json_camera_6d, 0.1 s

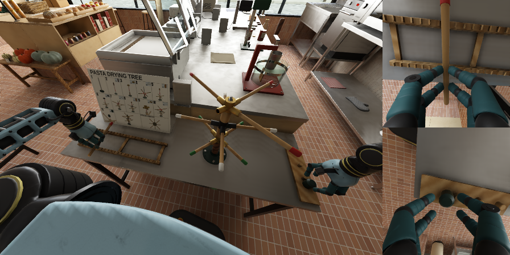R 491 210 498, 0 63 78, -2 -78 63, 39, tips 19 -28 131, 19 28 131, -19 28 131, -19 -28 131. L -443 72 599, 0 62 78, 99 12 -10, 5, tips 18 10 130, 19 -11 131, -19 -11 131, -19 11 130. Base. Camera 1367, 0 -63 -78
{"right": {"position": [0.491, 0.210, 0.498], "rotation": [-1.000, 0.013, -0.015, -0.019, -0.779, 0.627], "gripper": 0.039, "thumb": [0.019, -0.028, 0.131], "index": [0.019, 0.028, 0.131], "middle": [-0.019, 0.028, 0.131], "ring": [-0.019, -0.028, 0.131]}, "left": {"position": [-0.443, 0.072, 0.599], "rotation": [0.155, -0.772, 0.616, 0.988, 0.123, -0.095], "gripper": 0.005, "thumb": [0.018, 0.010, 0.130], "index": [0.019, -0.011, 0.131], "middle": [-0.019, -0.011, 0.131], "ring": [-0.019, 0.011, 0.130]}, "base": [0.000, 0.000, 0.000]}

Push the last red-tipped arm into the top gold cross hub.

{"right": {"position": [0.491, 0.210, 0.499], "rotation": [-1.000, 0.012, -0.016, -0.019, -0.779, 0.626], "gripper": 0.039, "thumb": [0.019, -0.028, 0.131], "index": [0.019, 0.028, 0.131], "middle": [-0.019, 0.028, 0.131], "ring": [-0.019, -0.028, 0.131]}, "left": {"position": [-0.410, 0.057, 0.570], "rotation": [-0.045, -0.785, 0.617, 0.999, -0.033, 0.031], "gripper": 0.000, "thumb": [0.018, -0.010, 0.119], "index": [0.019, 0.022, 0.110], "middle": [-0.019, 0.021, 0.111], "ring": [-0.019, -0.019, 0.111]}, "base": [0.000, 0.000, 0.000]}
